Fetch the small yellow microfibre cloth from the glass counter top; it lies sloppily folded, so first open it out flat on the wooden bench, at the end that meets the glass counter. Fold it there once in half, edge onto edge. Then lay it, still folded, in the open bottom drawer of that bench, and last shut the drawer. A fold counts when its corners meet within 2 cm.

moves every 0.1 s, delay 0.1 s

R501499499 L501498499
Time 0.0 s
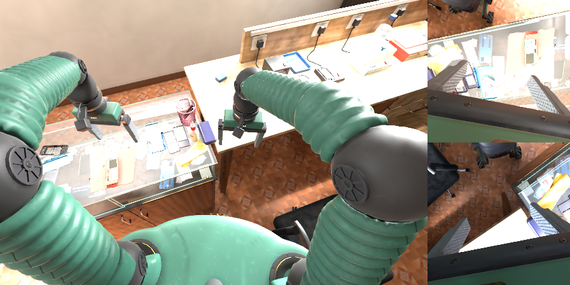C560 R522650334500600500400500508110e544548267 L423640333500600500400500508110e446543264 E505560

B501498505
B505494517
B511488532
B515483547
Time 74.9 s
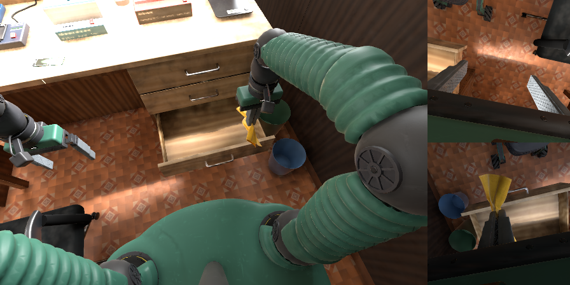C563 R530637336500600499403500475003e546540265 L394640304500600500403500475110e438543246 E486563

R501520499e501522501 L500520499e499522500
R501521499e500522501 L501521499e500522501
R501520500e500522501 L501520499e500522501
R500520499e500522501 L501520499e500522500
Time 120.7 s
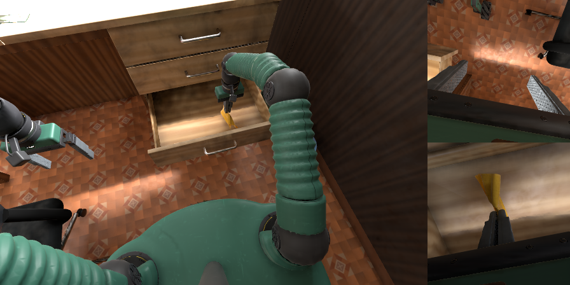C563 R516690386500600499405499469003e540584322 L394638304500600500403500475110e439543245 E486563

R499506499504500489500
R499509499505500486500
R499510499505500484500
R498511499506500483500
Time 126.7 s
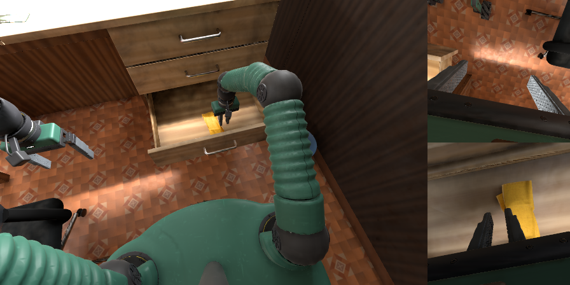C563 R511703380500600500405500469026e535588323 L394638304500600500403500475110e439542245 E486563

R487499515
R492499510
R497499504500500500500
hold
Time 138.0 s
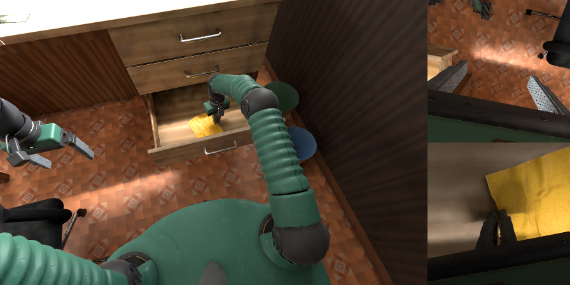C563 R504715387501600500410500456002e531604327 L394639304500600500403500475110e439543245 E486563

hold
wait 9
R500498499
R498495498
R496492496
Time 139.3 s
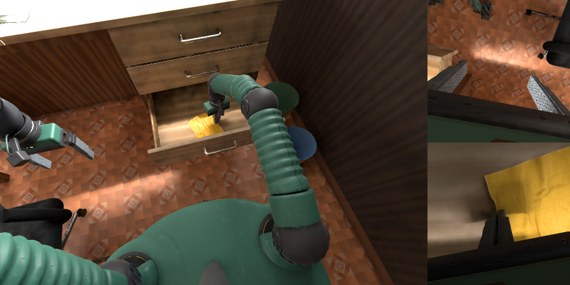C563 R504714387501600500410500456002e530604327 L394639303500600500403500475110e439543245 E486563

R492487494
R489483491
R485481490501500499500
R483483489502499497500
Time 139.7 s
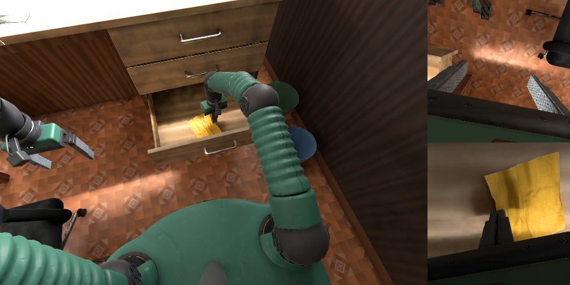C563 R499709384501600501410501456002e528597325 L394639303500600500403500475110e439543245 E486563

R480486488503499494500e480489491
R479489487504499491500e475493489
R478493486505498491500
R478496487505497491500
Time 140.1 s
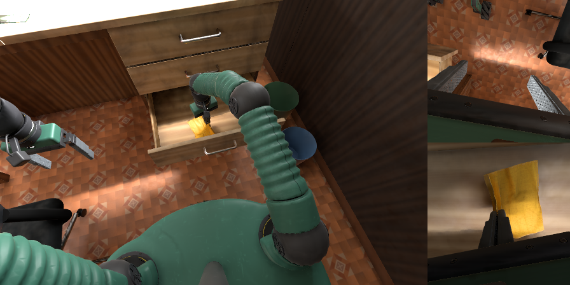C563 R491704379511599506412513455002e519593321 L394639304500600500403500475110e439543245 E486563

R480501488505498490500
R481507488505498490500
R483511488504498492500
R485512490503498494500
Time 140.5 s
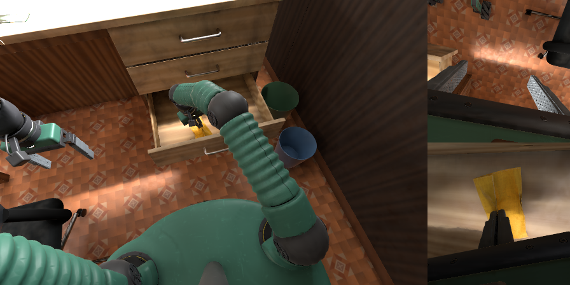C563 R483707374524596513416527453002e507596315 L394639304500600500403500475110e439543245 E486563

R488512492502499496500
R491511493
R494508495501499500500
R497505497
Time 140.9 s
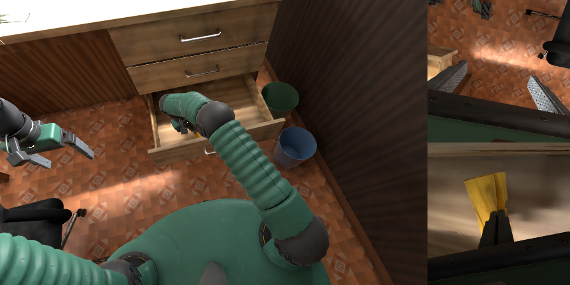C563 R479712372528595515417531453002e502601314 L395639304500600500403500475110e439543245 E486563

hold
R500499499
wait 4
R500499499500501500500
R498499498
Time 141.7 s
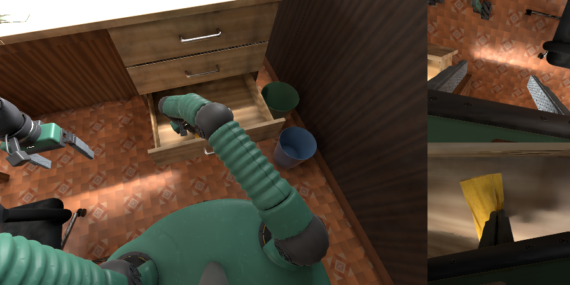C563 R478713371527595515418531453002e501602313 L395639304500600500403500475110e439543245 E486563

R497499497501502501500
R496499497501503501515
R497499497501503501505
R498500498501502500507
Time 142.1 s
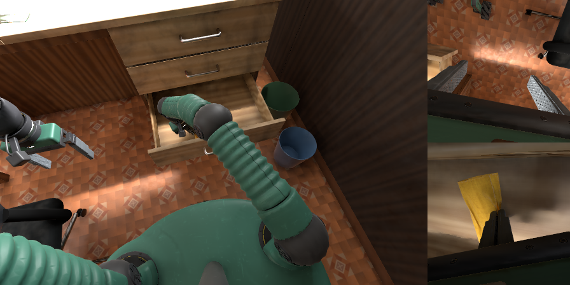C563 R476713370527595515416531456010e500602313 L395638304500600500403500475110e439543245 E486563

R499499499
R500498499500500500504
R500496499
R499493499
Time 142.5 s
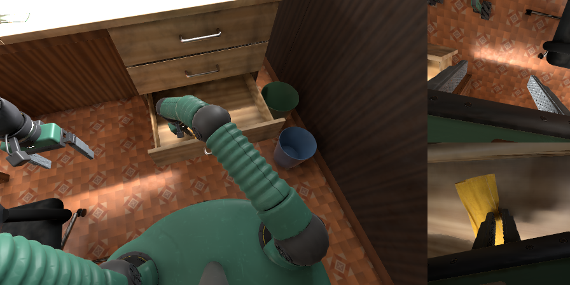C563 R476713370527595515415531457014e500602312 L395639304500600500403500475110e439543245 E486563

R497487498
R497481497
R500476497499501502500
R505472498498502504500
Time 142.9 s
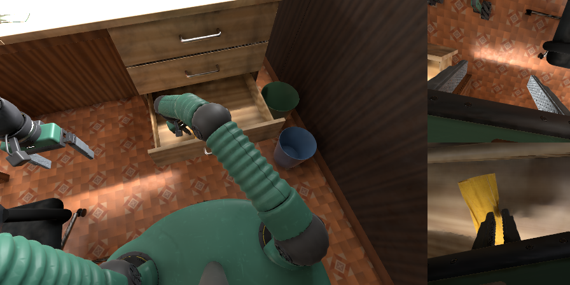C563 R475709369527595515415531457014e500599312 L395639304500600500403500475110e439543245 E486563

R516472501497503506500
R526473504496504508500
R533475507495505510500
R535475507494505511500
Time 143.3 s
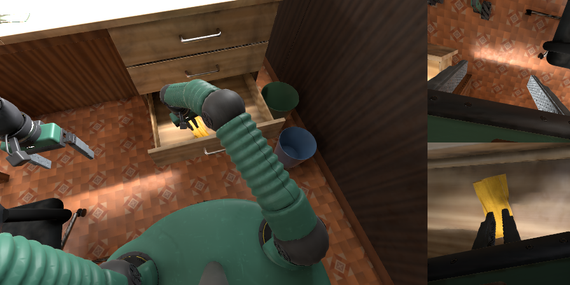C563 R480698370520597511412523459014e508587313 L395639304500600500403500475110e439543245 E486563

R535476507494505511500
R532478506494505511500
R525483505495504508500
R517489503497502505500
